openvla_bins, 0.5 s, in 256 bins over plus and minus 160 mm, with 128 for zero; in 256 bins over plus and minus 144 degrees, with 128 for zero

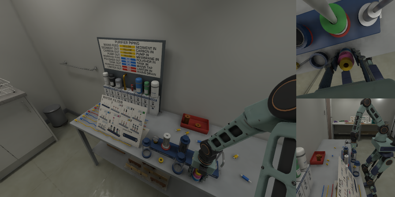R 276 445 633, 1 84 55, 90 24 -37, 51. Base. Camera 741, 0 -84 -55

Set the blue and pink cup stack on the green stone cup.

128 125 126 128 128 128 52 128 128 128
